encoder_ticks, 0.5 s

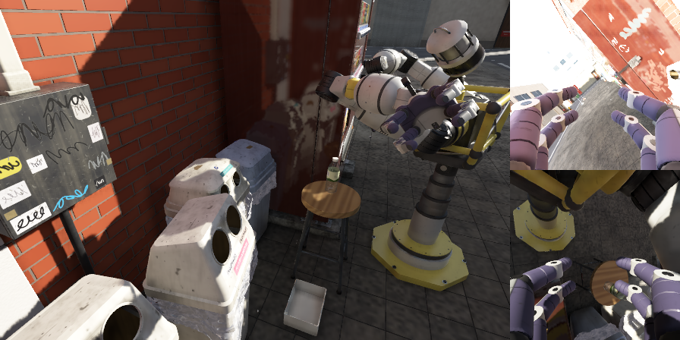R joints 119 -2 -85 95 -42 71 161, 321 268 912, -40 29 -87, -31 85 43, 96, tips 29 -63 234, 29 59 234, -29 59 234, -29 -59 234. L joints 116 23 53 138 -28 -59 -46, -118 1023 1220, -33 94 11, 66 31 -69, 89, tips 29 63 235, 29 -51 235, -29 -51 235, -29 51 235. Torso joints 336. Camera -320 1735 1440, 66 -57 -48, -66 -75 -1
3407,2027,1077,3130,1574,2852,3882,96,29,-63,234,29,59,234,-29,59,234,-29,-59,234,3373,2313,2647,3617,1729,1371,1528,89,29,63,235,29,-51,235,-29,-51,235,-29,51,235,336

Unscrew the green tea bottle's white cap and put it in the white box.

3410,2061,1000,3185,1656,2701,3904,89,29,-58,235,29,58,234,-29,58,234,-29,-58,234,3129,2453,2767,3641,2161,1294,1345,51,29,38,235,29,-36,235,-29,-36,235,-29,36,235,336
